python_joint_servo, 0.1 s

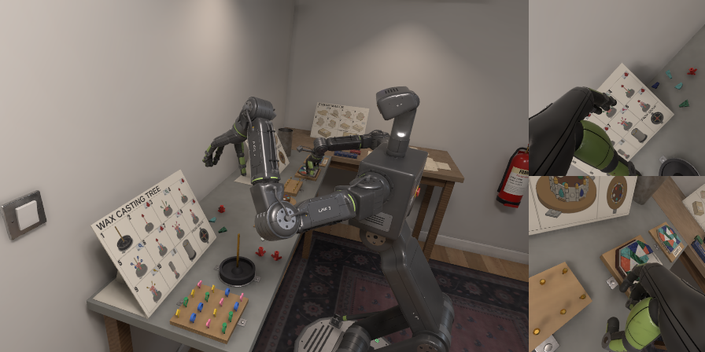R joints 80 66 -89 105 52 -84 95, 485 -389 56, -5 8 -100, 61 -79 -9, 25, tips 16 22 107, 15 82 113, 7 44 74, -10 40 66, -21 39 59. L joints 83 67 -31 104 78 -110 27, 425 391 361, 1 0 -100, -100 -1 -1, 96, tips 15 12 123, 21 -106 124, 4 -106 125, -13 -107 122, -28 -104 102. Torso joints 419. Base. Camera -148 1109 736, 48 -78 -40, -84 -55 7
right.servo_j([1.388, 1.159, -1.552, 1.835, 0.907, -1.468, 1.657])
right.gripper.move(0.025)
right.move_thumb(0.016, 0.022, 0.107)
right.move_index(0.015, 0.082, 0.113)
right.move_middle(0.007, 0.044, 0.074)
right.move_ring(-0.010, 0.040, 0.066)
right.move_little(-0.021, 0.039, 0.059)
left.servo_j([1.450, 1.172, -0.543, 1.819, 1.354, -1.916, 0.464])
left.gripper.move(0.096)
left.move_thumb(0.015, 0.012, 0.123)
left.move_index(0.021, -0.106, 0.124)
left.move_middle(0.004, -0.106, 0.125)
left.move_ring(-0.013, -0.107, 0.122)
left.move_little(-0.028, -0.104, 0.102)
torso.move(0.419)
base.move(0.000, 0.000, 0.000)

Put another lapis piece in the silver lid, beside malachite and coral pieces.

right.servo_j([1.365, 1.143, -1.552, 2.004, 0.854, -1.473, 1.645])
right.gripper.move(0.024)
right.move_thumb(0.017, 0.023, 0.107)
right.move_index(0.015, 0.079, 0.113)
right.move_middle(0.007, 0.044, 0.073)
right.move_ring(-0.010, 0.040, 0.065)
right.move_little(-0.021, 0.039, 0.058)
left.servo_j([1.449, 1.172, -0.543, 1.821, 1.354, -1.915, 0.465])
